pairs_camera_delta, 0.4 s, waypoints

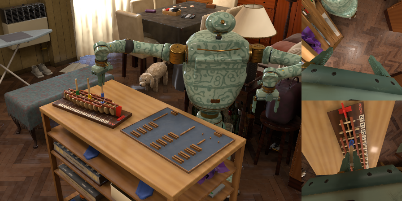R -284 -98 1914, -7 85 52, -56 40 -73, 10. L 638 53 1865, 1 89 47, 100 0 -1, 110. Base. Camera 1016, -1 -88 -47

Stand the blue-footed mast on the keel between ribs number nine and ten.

R: position x=-3 y=+8 z=+5 rotation rx=+0.0 ry=+0.2 rz=+0.1 grip=-10 | L: position x=+0 y=+0 z=+0 rotation rx=+0.1 ry=+0.0 rz=+0.0 | base forward=+0 left=+0 turn_left=+0.0
